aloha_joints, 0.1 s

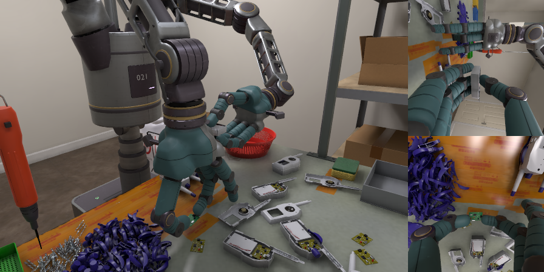R joints 16 72 -7 61 -16 42 -103, 811 -395 28, 0 2 -100, -11 99 2, 27, tips 0 -29 208, 37 133 228, 0 26 210, -37 133 228. L joints 29 93 35 66 20 58 49, 705 -174 166, -13 -98 -15, -1 -15 99, 2, tips 0 22 231, 37 -18 234, 0 -9 234, -37 -18 235. Torso joints 222. Camera 1157 -752 415, -61 71 -35, 77 64 -2
[0.499, 1.623, 0.607, 1.148, 0.354, 1.005, 0.860, 0.01, 0.000, 0.022, 0.231, 0.037, -0.018, 0.234, 0.000, -0.009, 0.234, -0.037, -0.018, 0.235, 0.282, 1.257, -0.122, 1.059, -0.286, 0.741, -1.795, 0.13, 0.000, -0.029, 0.208, 0.037, 0.133, 0.228, 0.000, 0.026, 0.210, -0.037, 0.133, 0.228, 0.222]

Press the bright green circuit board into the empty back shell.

[0.499, 1.622, 0.607, 1.151, 0.354, 1.003, 0.860, 0.00, 0.000, -0.001, 0.222, 0.037, -0.001, 0.227, 0.000, -0.004, 0.232, -0.037, 0.000, 0.227, 0.255, 1.190, -0.134, 1.120, -0.279, 0.751, -1.743, 0.06, 0.000, -0.027, 0.207, 0.037, 0.131, 0.228, 0.000, 0.022, 0.209, -0.037, 0.131, 0.229, 0.222]
